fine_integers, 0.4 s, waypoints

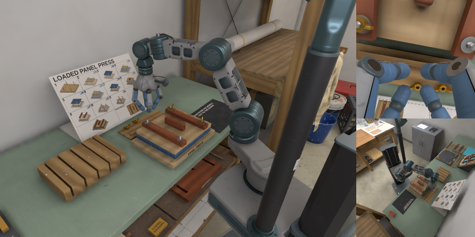R 588 185 116, -1 -1 -100, 30 95 -1, 27, tips 0 -23 157, 22 0 157, 0 22 157, -23 0 157. Base. Camera -270 623 666, 69 -49 -54, -56 -82 2
58801,18543,11621,-4756,-30926,149,2660,0,-2335,15743,2225,0,15728,0,2225,15737,-2282,0,15740,0,0,0

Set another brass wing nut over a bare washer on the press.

65204,22413,9694,-7154,-30566,88,2756,0,-2372,15725,2309,0,15716,0,2308,15725,-2367,0,15727,51,1,-1
